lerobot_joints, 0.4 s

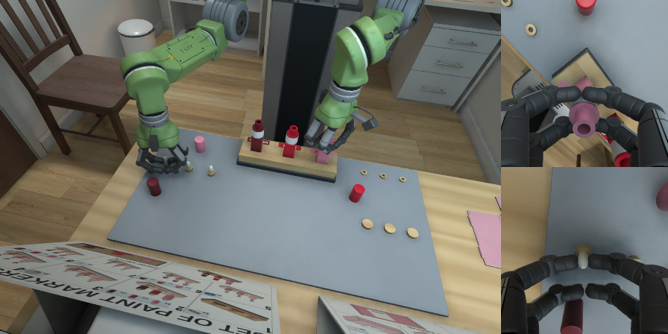R joints 15 10 -1 87 146 112 23, 487 -298 759, 8 2 -100, -27 96 -1, 7, tips 18 -12 130, 18 10 131, -18 8 129, -18 -9 129. L joints -21 -30 54 79 133 129 -65, 381 85 836, 0 0 -100, 78 -63 0, 0, tips 19 4 129, 18 -12 132, -18 -1 129, -18 10 131. Torso joints 754. Base. Camera 913 -11 1326, -65 -11 -76, -21 98 4
{"right_j1.pos": 15.2, "right_j2.pos": 9.8, "right_j3.pos": -0.6, "right_j4.pos": 86.8, "right_j5.pos": 145.7, "right_j6.pos": 111.7, "right_j7.pos": 23.2, "right_grip.pos": 5, "right_thumb_x.pos": 18.2, "right_thumb_y.pos": -12.3, "right_thumb_z.pos": 130.3, "right_index_x.pos": 18.4, "right_index_y.pos": 10.4, "right_index_z.pos": 130.7, "right_middle_x.pos": -18.4, "right_middle_y.pos": 8.3, "right_middle_z.pos": 129.5, "right_ring_x.pos": -18.4, "right_ring_y.pos": -8.7, "right_ring_z.pos": 129.0, "left_j1.pos": -20.7, "left_j2.pos": -30.3, "left_j3.pos": 53.7, "left_j4.pos": 79.5, "left_j5.pos": 133.3, "left_j6.pos": 129.3, "left_j7.pos": -64.8, "left_grip.pos": 0, "left_thumb_x.pos": 19.4, "left_thumb_y.pos": 4.5, "left_thumb_z.pos": 128.9, "left_index_x.pos": 18.4, "left_index_y.pos": -11.8, "left_index_z.pos": 131.8, "left_middle_x.pos": -18.4, "left_middle_y.pos": -1.3, "left_middle_z.pos": 128.9, "left_ring_x.pos": -18.4, "left_ring_y.pos": 10.1, "left_ring_z.pos": 131.3, "t1.pos": 754.1, "forward.pos": 0.0, "left.pos": 0.0, "turn_left.pos": 0.0}

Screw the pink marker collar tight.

{"right_j1.pos": 15.2, "right_j2.pos": 8.9, "right_j3.pos": 0.9, "right_j4.pos": 88.9, "right_j5.pos": 143.7, "right_j6.pos": 115.6, "right_j7.pos": 21.3, "right_grip.pos": 2, "right_thumb_x.pos": 18.2, "right_thumb_y.pos": -10.9, "right_thumb_z.pos": 129.6, "right_index_x.pos": 18.4, "right_index_y.pos": 8.2, "right_index_z.pos": 130.3, "right_middle_x.pos": -18.4, "right_middle_y.pos": 8.2, "right_middle_z.pos": 129.5, "right_ring_x.pos": -18.4, "right_ring_y.pos": -8.6, "right_ring_z.pos": 129.1, "left_j1.pos": -20.6, "left_j2.pos": -30.1, "left_j3.pos": 52.8, "left_j4.pos": 80.5, "left_j5.pos": 133.1, "left_j6.pos": 129.6, "left_j7.pos": -59.5, "left_grip.pos": 19, "left_thumb_x.pos": 18.4, "left_thumb_y.pos": 20.4, "left_thumb_z.pos": 130.8, "left_index_x.pos": 18.4, "left_index_y.pos": -21.0, "left_index_z.pos": 130.6, "left_middle_x.pos": -18.4, "left_middle_y.pos": -21.5, "left_middle_z.pos": 130.6, "left_ring_x.pos": -18.4, "left_ring_y.pos": 20.9, "left_ring_z.pos": 131.1, "t1.pos": 754.2, "forward.pos": 0.0, "left.pos": -0.1, "turn_left.pos": 0.0}
